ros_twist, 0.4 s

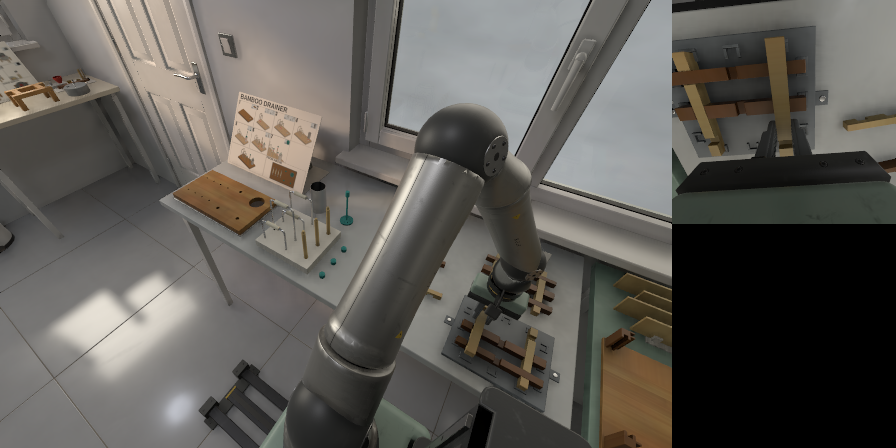R -133 -422 47, 0 0 -100, 100 -1 0, 19. Base. Camera -23 82 729, 39 -60 -70, -84 -54 0

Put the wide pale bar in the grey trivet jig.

twist: {linear: {x: 0.000, y: 0.000, z: -0.037}, angular: {x: 0.00, y: 0.00, z: 0.00}}
gripper: {position: 0.000}
cmd_vel: {linear: {x: 0.000, y: 0.000}, angular: {z: 0.000}}
